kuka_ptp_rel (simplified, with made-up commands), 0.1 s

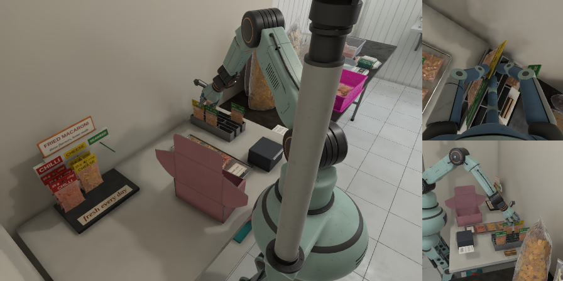R joints 31 48 91 74 19 -10, 617 -287 136, 58 -1 -82, 2 -100 3, 16, tips 0 -16 147, 14 8 146, -14 8 147. Torso joints 319. Base. Camera -147 589 837, 49 -61 -62, -77 -64 1

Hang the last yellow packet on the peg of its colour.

GRIP(7.8)
SET_thumb({thumb_x 0.0, thumb_y 2.6, thumb_z 0.0})
SET_index({index_x -2.2, index_y -1.2, index_z 0.1})
SET_middle({middle_x 1.8, middle_y -1.3, middle_z 0.1})
